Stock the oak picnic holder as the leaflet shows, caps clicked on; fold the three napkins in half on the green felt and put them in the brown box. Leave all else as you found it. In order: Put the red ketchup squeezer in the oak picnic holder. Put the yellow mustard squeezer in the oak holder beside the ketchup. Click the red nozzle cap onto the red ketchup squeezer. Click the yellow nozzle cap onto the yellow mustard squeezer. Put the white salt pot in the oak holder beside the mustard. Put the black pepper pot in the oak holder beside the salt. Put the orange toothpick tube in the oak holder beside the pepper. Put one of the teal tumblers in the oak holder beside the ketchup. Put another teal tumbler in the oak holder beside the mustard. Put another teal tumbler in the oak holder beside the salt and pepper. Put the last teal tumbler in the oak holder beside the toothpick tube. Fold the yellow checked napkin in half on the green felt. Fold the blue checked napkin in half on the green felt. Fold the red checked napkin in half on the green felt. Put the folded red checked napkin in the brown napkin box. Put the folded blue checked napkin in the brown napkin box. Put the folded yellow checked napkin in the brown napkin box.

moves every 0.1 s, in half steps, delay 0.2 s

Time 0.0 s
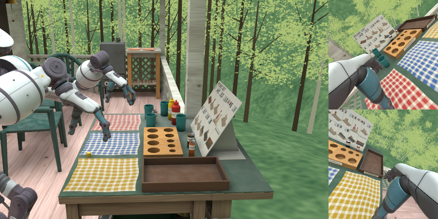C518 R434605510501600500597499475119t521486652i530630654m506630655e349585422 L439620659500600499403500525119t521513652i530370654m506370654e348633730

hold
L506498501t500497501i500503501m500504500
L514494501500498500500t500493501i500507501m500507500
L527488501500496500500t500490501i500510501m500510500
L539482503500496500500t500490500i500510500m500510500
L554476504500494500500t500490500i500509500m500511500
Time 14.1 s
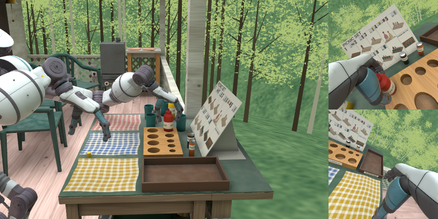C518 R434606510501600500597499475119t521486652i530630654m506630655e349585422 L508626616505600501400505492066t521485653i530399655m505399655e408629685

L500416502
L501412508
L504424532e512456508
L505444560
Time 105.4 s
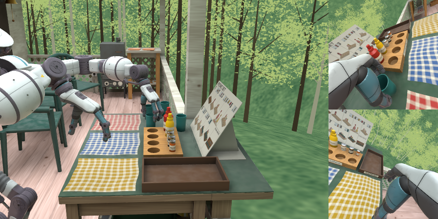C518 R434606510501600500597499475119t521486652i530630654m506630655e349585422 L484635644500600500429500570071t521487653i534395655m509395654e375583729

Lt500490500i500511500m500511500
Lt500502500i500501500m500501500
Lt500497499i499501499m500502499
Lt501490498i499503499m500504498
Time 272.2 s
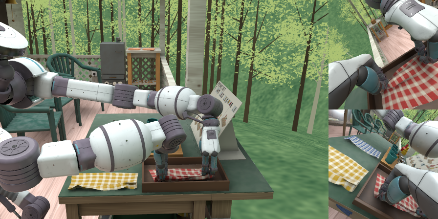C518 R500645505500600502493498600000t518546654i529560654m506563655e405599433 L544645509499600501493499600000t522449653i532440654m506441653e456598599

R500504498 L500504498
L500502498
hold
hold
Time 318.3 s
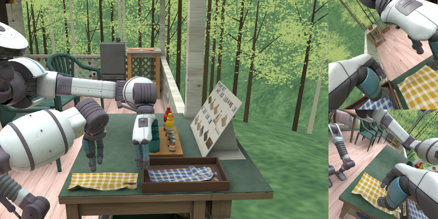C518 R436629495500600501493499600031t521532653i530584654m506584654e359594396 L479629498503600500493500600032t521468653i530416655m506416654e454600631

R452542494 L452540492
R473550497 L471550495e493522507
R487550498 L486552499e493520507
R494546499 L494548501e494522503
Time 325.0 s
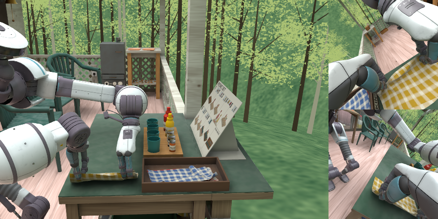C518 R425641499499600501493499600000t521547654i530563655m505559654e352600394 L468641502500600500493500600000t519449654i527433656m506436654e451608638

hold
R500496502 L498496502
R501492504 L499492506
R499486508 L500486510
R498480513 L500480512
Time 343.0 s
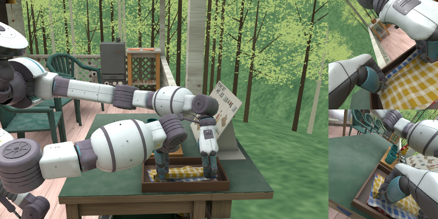C518 R501642507499600501493499600000t520547654i530563655m505559654e406599435 L544642509508600501492500600000t519449654i527433656m506436654e456599606

R498466523 L497472515502500498500
R497466527 L497472519501500496500
R497466529 L498470523501500496500
R497468529 L498472525499500496500e500484535
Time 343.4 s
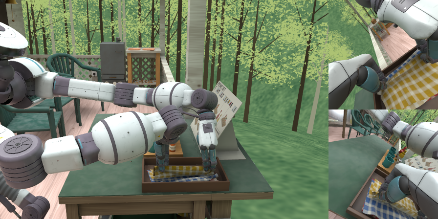C518 R500635511499600501493499600000t520547654i530563655m505559654e408596437 L544636512510599502493499600000t519449654i527433656m506436654e456597610

R497468529 L496472523499500496500e500484535
R497468531 L496472525501500496500
R498470533e510480512 L496474523501500496500
R498472533e510480512 L498474525499500496500
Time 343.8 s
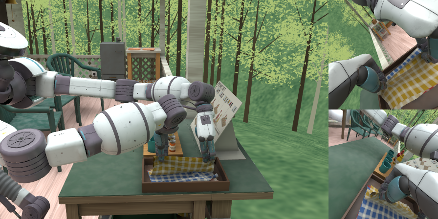C518 R500628518499600501493499600000t520547654i530563655m505559654e410593439 L543630517514599502492499600000t519449654i527433656m506436654e456594617

R498474535e511484514 L496474525499500496500
R499476537 L497474527499500496500
R497478539 L497476527501500496500
R497480539 L497478529
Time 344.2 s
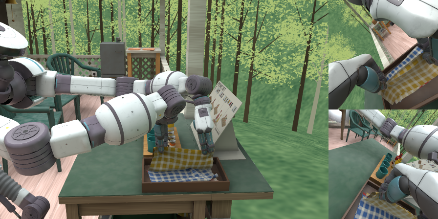C518 R499623526499600501493499600000t520547654i530563655m505559654e412589442 L542624523517599502492500600000t519449654i527433656m506436654e456593623

R498482535 L496480525500500498500
R499484531 L498482523500500498500
R499486527 L497486519500500498500
R500490520 L498488513500500498500
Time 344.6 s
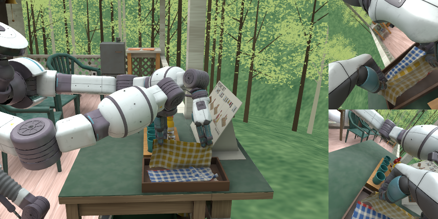C518 R499619533499600501493499600000t520547654i530563655m505559654e415588446 L542620529519598502492499600000t519449654i527433656m506436654e455592629

R500494512 L497494509
R499496508e503492504 L499496506
Re500492500
hold
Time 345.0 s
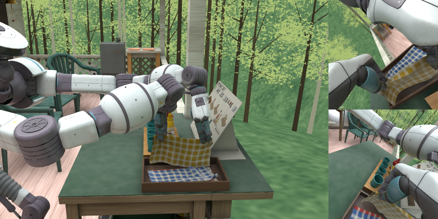C518 R499617536499600501493499600000t520547654i530563655m505559654e416587448 L542618531520598502492500600000t519449654i527433656m506436654e455591631

L500500500
hold
hold
hold
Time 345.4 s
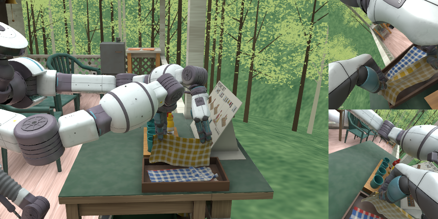C518 R499617537499600501493499600000t520547654i530563655m505559654e416586448 L542618531520598502492500600000t519449654i527433656m506436654e455591631

hold
hold
hold
hold
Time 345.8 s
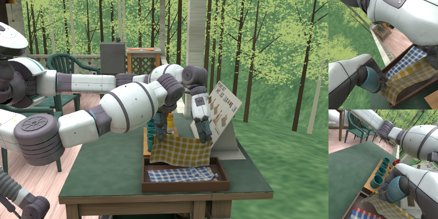C518 R499617537499600501493499600000t520547654i530563655m505559654e415586448 L542618531520598502492500600000t519449654i527433656m506436654e455591631

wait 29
R500504500 L500502500
R500508498 L500506502
R500514498 L501512504500500502500
R501518496 L500518502501500506500
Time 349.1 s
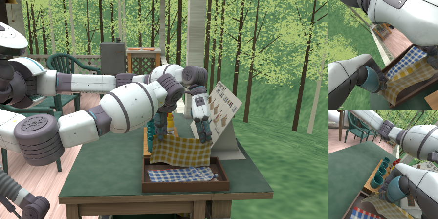C518 R499618537499600501493499600000t520547654i530563655m505559654e415587448 L542618531520598502492500600000t519449654i527433656m506436654e454591631

R501524492 L502522500499500506500
R502526487 L501524496499500506500
R501522482 L502520489499500506500
R499516474 L503516481
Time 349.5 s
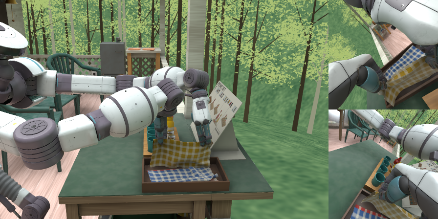C518 R499622535499600501493499600000t520547654i530563655m505559654e415590447 L542623531516599502492499600000t519449654i527433656m506436654e455593630

R501514469 L502514477501500504500
R501514469e491500483 L502514477501500504500
R503514471 L504514477501500504500
R503512471 L504514477499500504500
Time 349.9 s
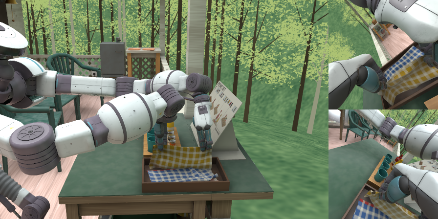C518 R499626529499600501493499600000t520547654i530563655m505559654e413591443 L542626527512599502492499600000t519449654i527433656m506436654e455594624

R501514471 L502514477e504498479
R501514471 L502516477500500502500
R501516473 L502516479500500502500
R501516473 L502516479
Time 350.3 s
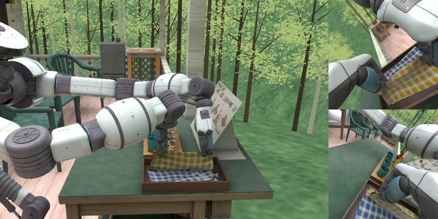C518 R499629523499600501493499600000t520547654i530563655m505559654e411593441 L543629522510600502492499600000t519449654i527433656m506436654e456594619

R501518473 L502516479
R501518473 L502516479
R501520473 L503518481500500500500
R502520475 L503520481
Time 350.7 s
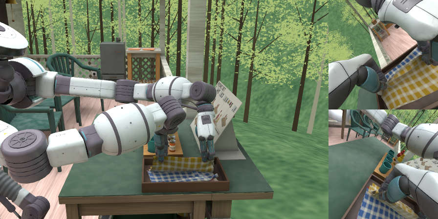C518 R500633517499600501493499600000t520547654i530563655m505559654e409595438 L543633517509600501492499600000t519449654i527433656m506436654e456596614

R502520477 L503520481
R502520475e494500491 L503518481
R502520475 L503518481
R502520475 L502518479
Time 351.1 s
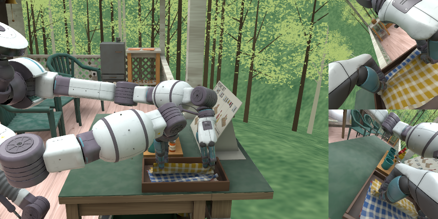C518 R500637512499600501493499600000t520547654i530563655m505559654e408597436 L544637513509600501492499600000t519449654i527433656m506436654e456597610

R500524476 L501520482
R502524477 L501520486
R501520486 L502520489
R501518492 L501516494
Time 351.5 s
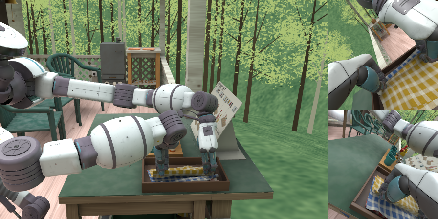C518 R501642506499600501493498600000t520547654i530563655m505559654e406599435 L544641509509600501492499600000t519449654i527433656m506436654e456599606

R499514496 L499512496
R499508496 L500508498
R500504498
hold
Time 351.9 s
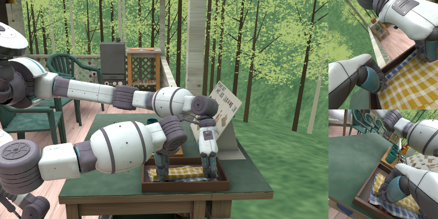C518 R501645505499600501493499600000t520547654i530563655m505559654e406600435 L544644508509600501492499600000t519449654i527433656m506436654e456600605

hold
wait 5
Rt504530487i498481491m502494496 L502500500t505472488i502522491m501507496
R500500498t502515494i499498499m501504499 L502500498t504488494i502509495m500499498
Rt500497498i498510500m501515500 L501500496t501507499i499494499m500489500
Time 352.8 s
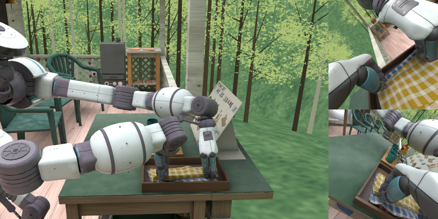C518 R501645505499600501493499600000t521547654i530563655m505559654e406601435 L544644508509600501492499600000t519449654i528433656m506436654e456600605

R499500496t499490499i497515500m500517501 L501500494t500514500i496487500m500487501
R499500496t501486500i498514499m500515501 L501500494t502516501i497487499m500488501
R501500496t500491501i499509500m500507501 L499500494t501510501i499492500m500495501
Ri499502500m500502500 L499500496t500503500i499498500m500499500
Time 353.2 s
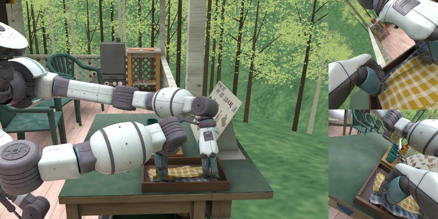C518 R501645504499600501493499600011t521543653i531574655m506575654e405601434 L544644507509600501492499600012t521457653i531426655m506425654e456600603

R500500498t500500501i500499500 L501500496
R500498498t500501500 Lt500499500
R500496498 L500496498
R500490500 L498490500
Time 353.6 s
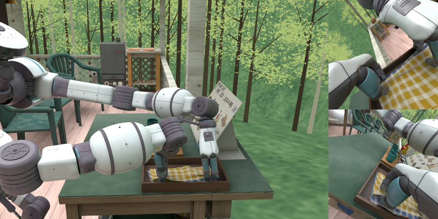C518 R501645504499600501493499600021t521537654i529579655m506579654e405601434 L544644506509600501492499600021t521463653i529421655m506422655e456600603

R500484500 L500484500
R500476500 L500478500e502482502
R500472500 L500472500
R500464500e502476498 L500462500
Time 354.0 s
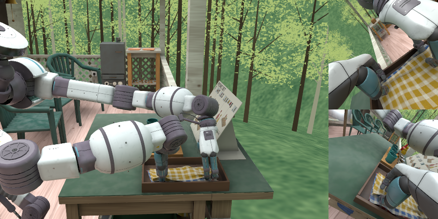C518 R501642504499600501493499600020t521538653i530578655m506579654e405599434 L544642506509600501492499600020t522462653i529422655m506422655e456598603

R500460500 L500460500
R500460500 L500462500
R500468500 L500468500
R502480500 L500480500
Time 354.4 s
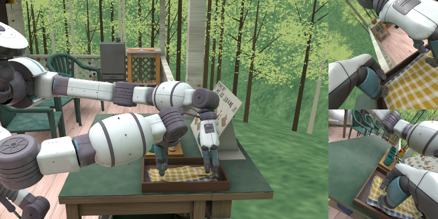C518 R501635504499600501493499600020t521538653i530578655m506579654e406595434 L544634506509600501492499600020t522462653i529422655m506422655e457594603

hold
hold
hold
hold
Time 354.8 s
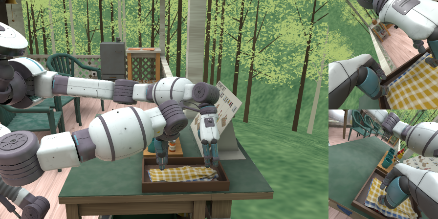C518 R501631504499600501493499600020t521538653i530578655m506579654e406594434 L544630506509600501492499600020t522462653i529422655m506422655e457593603

hold
L500502502t500504500i500496500m500496500
L503506504t500507500i500493500m500493500
L506510509m500493500
L506514513t500504500
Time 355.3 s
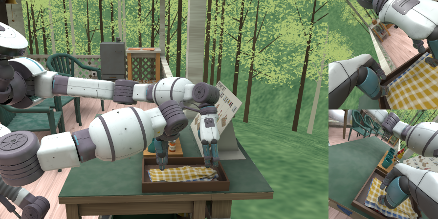C518 R501631504499600501493499600020t521538653i530578655m506579654e406594434 L544631507509600501492499600027t522466653i529418655m506418655e457593603

L507518517
L508522519
L507526517
L504530511
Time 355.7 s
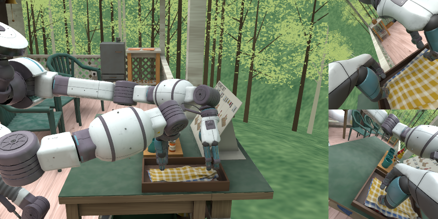C518 R501631504499600501493499600020t521538653i530578655m506579654e406594434 L546635510509600501492499600035t521469653i529415655m506414655e457595604

L503532506
L500532502
L500526500
L500520500e500504500
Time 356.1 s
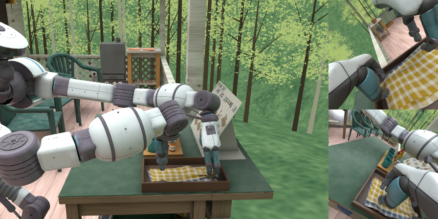C518 R501631504499600501493499600020t521538653i530578655m506579654e406594434 L547642512509600501492499600035t521469653i529415655m506414655e456599605

L500514500
L500510500
hold
hold
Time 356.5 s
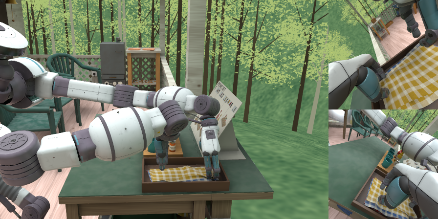C518 R501631504499600501493499600020t521538653i530578655m506579654e406594434 L547645512509600501492499600035t521469653i529415655m506414655e456600605

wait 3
L500502500
L500504500
L500504500
L500504500
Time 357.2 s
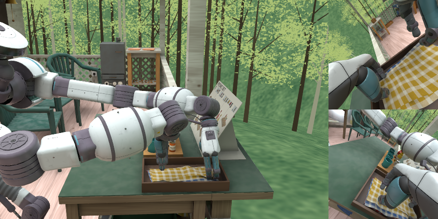C518 R501631504499600501493499600020t521538653i530578655m506579654e406594434 L547645512509600501492499600035t521469653i529415655m506414655e456600605

L500504500
L500504500
L500504500
hold
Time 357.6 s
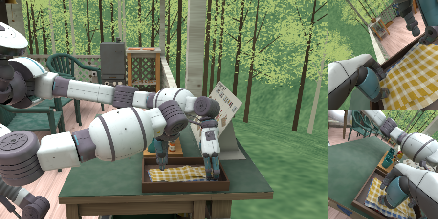C518 R501631504499600501493499600020t521538653i530578655m506579654e406594434 L547646512509600501492499600035t521469653i529415655m506414654e456600605

L502502502
L502502502
L500502500
hold
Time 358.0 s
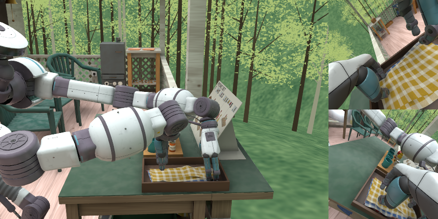C518 R501631504499600501493499600020t521538653i530578655m506579654e406594434 L547646512509600501492499600035t521469653i529415655m506414654e456601605

L500502500
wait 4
L500502500498500500500
L500504502496500501500m501500500
L500504502494500501500
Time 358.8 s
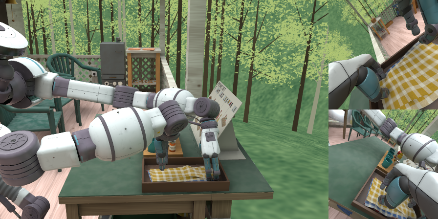C518 R501631504499600501493499600020t521538653i530578655m506579654e406594434 L547647512509600501492500600035t521469653i529415655m506414654e456601605

hold
L500502500498500498500
L500502500498500498500m499500500
hold
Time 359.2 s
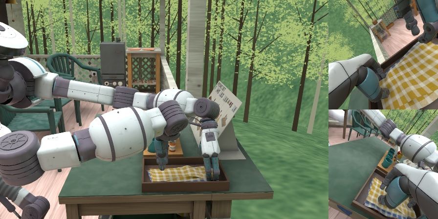C518 R501631504499600501493499600020t521538653i530578655m506579654e406594434 L547647512509600498492503600035t521470653i529415655m507414654e456602607

L502502500
L502504500
hold
Li501499500
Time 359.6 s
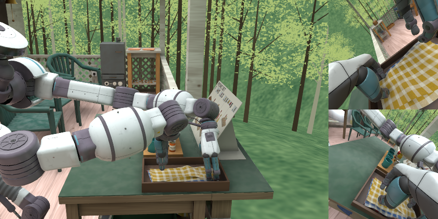C518 R501631504499600501493499600020t521538653i530578655m506579654e406594434 L547647512509600497492504600035t521470653i529415655m506414654e455603607

L500502500
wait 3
L500502502t500505500i500495500m500496500
L501502504t500509500i500491500m500491500
L499502506t500514500i500487500m500487500
L499502506t500513500i499489500m500493500
L501502506t500510500i499491499
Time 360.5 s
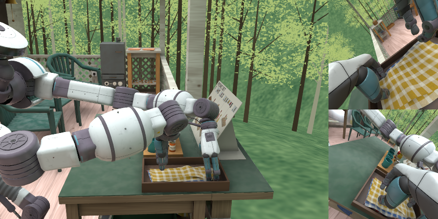C518 R501631504499600501493499600020t521538653i530578655m506579654e406594434 L547647512509600497492504600046t521475653i530408655m506408654e455603608

L501502506m500501500
L499502506i500498500
L499502506t500501501i500502501
L501502506t501499501i500505501
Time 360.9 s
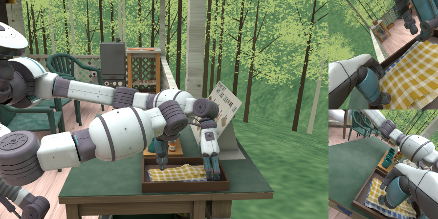C518 R501631504499600501493499600020t521538653i530578655m506579654e406594434 L547647514509600497492504600064t521485653i529398654m506403654e455603609

L501502506t501498500
Lt501498500i501503500
hold
Lt500499500i500501500
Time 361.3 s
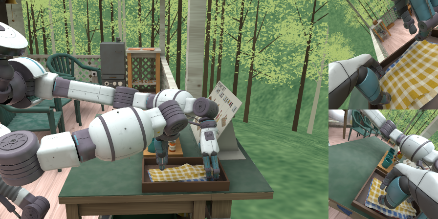C518 R501631504499600501493499600020t521538653i530578655m506579654e406594434 L547647515509600497492503600060t521483653i529403655m506403654e455603610

Lt500499500
Lt500499500
L500502498t500498500
hold
L500498498
L500494498
L500486498t501498500
L500478500t500499500
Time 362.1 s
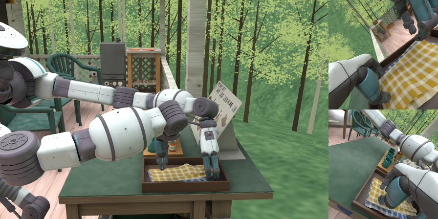C518 R501631504499600501493499600020t521538653i530578655m506579654e406594434 L547647515509600497492503600057t521481653i530404655m506403654e455603610

L500472500
L498468500t500501500
L496464499502500502500
L494462499504500501500
